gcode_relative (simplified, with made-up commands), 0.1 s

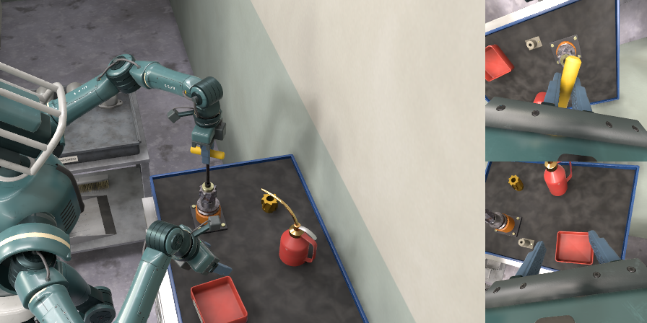R 453 -277 207, 56 23 -80, 39 -92 0, 75. L 499 21 249, 0 0 -100, 50 87 0, 19. Base. Camera 262 -1141 1366, 20 69 -69, 97 -25 3

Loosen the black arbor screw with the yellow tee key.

T2 G91 G1 X0.7 Y0.3 Z-2.0 A0.0 B0.0 C0.0 S0.5
